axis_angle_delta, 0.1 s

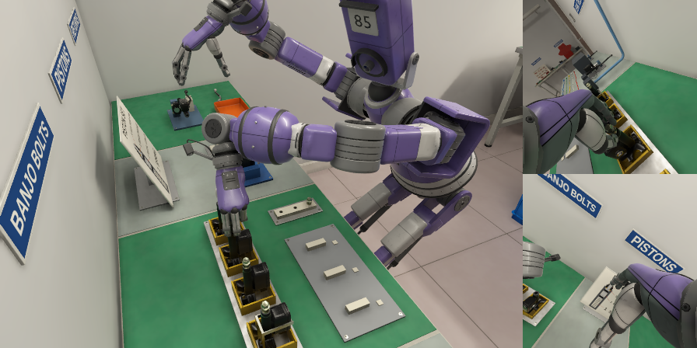R 586 -121 1182, 0 0 -100, 100 0 0, 96, tips 15 -12 123, 21 106 124, 4 106 125, -13 107 122. L 625 172 934, -1 0 -100, -15 -99 0, 12, tips 15 -34 123, 24 -64 125, 5 -59 123, -10 -42 56. Base. Camera 733 726 1491, -26 -76 -59, -94 35 -4

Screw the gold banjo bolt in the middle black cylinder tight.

right position: 0.0 0.0 0.0
left position: 0.1 0.0 0.2; rotation: 0.01 -0.01 1.00 24.1; gripper: 1.6; thumb: 0.0 0.3 0.1; index: 0.0 0.0 0.0; middle: 0.0 -0.4 0.1; ring: 0.0 0.1 0.4
base: 0.0 0.0 0.0
